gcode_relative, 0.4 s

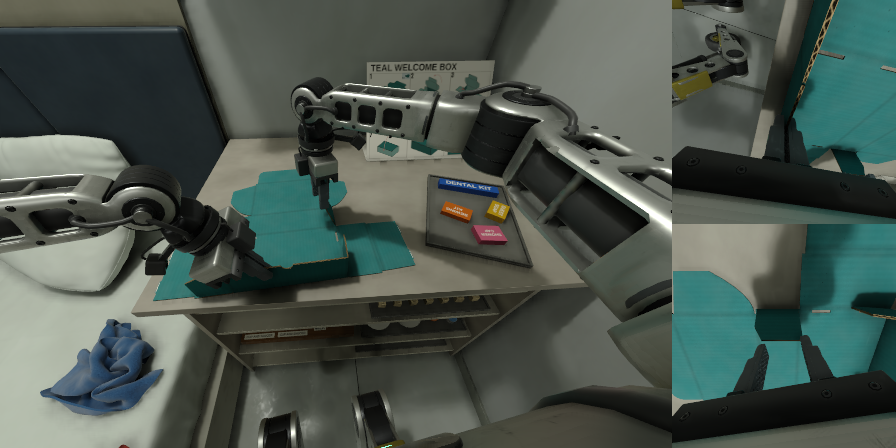R 532 -62 80, 0 0 -100, -98 -18 0, 42. L 361 67 64, 1 -43 -90, 100 -5 4, 3. Base. Head -11 46. Camera 117 -16 416, 68 -14 -72, -20 -98 0

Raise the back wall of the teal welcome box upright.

T1 G91 G1 X-1.6 Y-23.1 Z11.9 A0.0 B0.1 C-11.2 S109.2
T2 G91 G1 X0.0 Y0.0 Z0.0 A0.0 B0.0 C0.0 S0.0
